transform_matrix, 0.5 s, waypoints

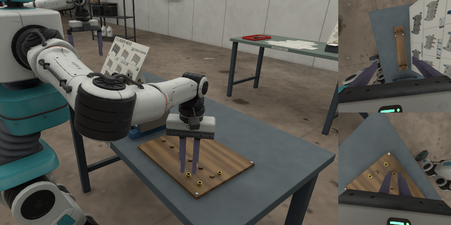R 296 -485 33, 0 0 -100, -58 81 0, 22. L 443 324 215, 0 0 -100, 99 -15 0, 128. Base. Camera -178 -865 504, 65 63 -43, 70 -71 1
right matrix: -0.814 -0.581 -0.003 0.296 -0.581 0.814 -0.001 -0.485 0.002 0.001 -1.000 0.033; gripper: 0.022
left matrix: 0.154 0.988 0.003 0.443 0.988 -0.154 0.000 0.324 0.000 0.003 -1.000 0.215; gripper: 0.128
base: 0.000 0.000 0.000

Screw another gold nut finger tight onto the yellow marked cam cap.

right matrix: -0.815 -0.580 -0.001 0.299 -0.580 0.815 -0.002 -0.484 0.002 -0.001 -1.000 0.016
left matrix: 0.154 0.988 0.001 0.443 0.988 -0.154 0.000 0.324 0.000 0.001 -1.000 0.215
